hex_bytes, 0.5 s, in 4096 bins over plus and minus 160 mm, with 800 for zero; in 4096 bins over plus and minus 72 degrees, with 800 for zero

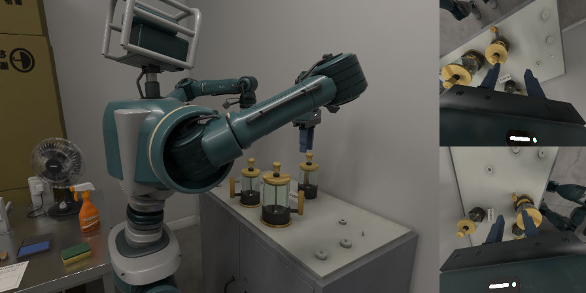R 277 205 818, 0 100 0, -65 0 -76, 37. L 107 210 1026, 0 100 5, 18 -5 98, 52. Base. Camera 487, -1 23 97, 100 2 0

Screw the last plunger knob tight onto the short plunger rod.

800800800800800800A907D07637ED82583226C87C800800800
